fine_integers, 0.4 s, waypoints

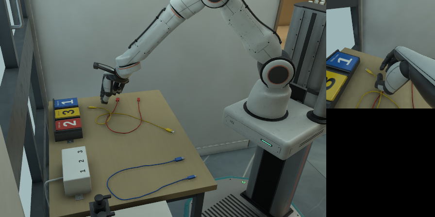R 472 -561 44, 31 -16 -94, -46 -89 0, 4, tips 24 48 155, 25 85 157, 9 61 105, -14 57 94, -30 56 84. Base. Camera 1056 572 773, -55 -66 -52, -78 62 4
47198,-56148,4417,29264,-7193,5213,351,2426,4841,15456,2534,8502,15713,886,6142,10508,-1392,5659,9391,-3008,5552,8441,0,0,0

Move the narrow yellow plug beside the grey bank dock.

47877,-56175,3745,28247,-10161,5103,352,2431,4828,15511,2506,8520,15640,875,6166,10545,-1395,5667,9344,-2973,5556,8458,0,29,-1
